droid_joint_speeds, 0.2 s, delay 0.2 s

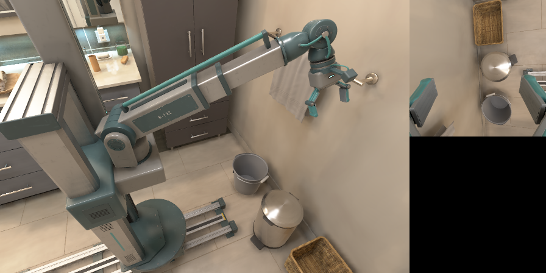R joints 18 116 59 150 -17 -94 -107, 676 -276 1172, 25 -39 -88, -96 4 -29, 96. Torso joints 586. Base. Camera 118 -629 1559, 26 68 -69, 93 -37 0

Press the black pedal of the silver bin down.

[0.01, 0.02, -0.005, -0.005, 0.01, -0.01, -0.01, 0.00, 0.000, -0.044, 0.000, 0.00]
